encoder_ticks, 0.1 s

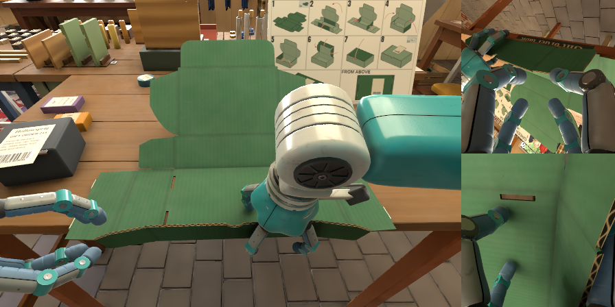R joints 44 24 -75 103 36 -86 -52, 351 -68 8, 20 2 -98, -72 68 -13, 80, tips 0 -47 123, 47 0 123, 0 47 123, -46 0 123. L joints -20 22 -13 135 48 -69 -38, 283 160 102, 39 -66 -64, -34 55 -77, 37, tips 0 25 124, 25 0 123, 0 -25 123, -25 0 124. Torso joints 533. Base. Head 0 42. Camera 159 0 334, 74 0 -67, 0 -100 0
2547,2321,1198,3222,2455,1073,1452,80,0,-47,123,47,0,123,0,47,123,-46,0,123,1822,2302,1900,3588,2598,1260,1613,37,0,25,124,25,0,123,0,-25,123,-25,0,124,533,0,0,2048,2048,2525

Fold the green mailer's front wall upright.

2566,2309,1232,3154,2573,1068,1387,80,0,-47,123,47,0,123,0,47,123,-47,0,123,1825,2302,1900,3586,2598,1259,1614,37,0,25,123,25,0,123,0,-25,123,-25,0,124,533,0,0,2048,2048,2524
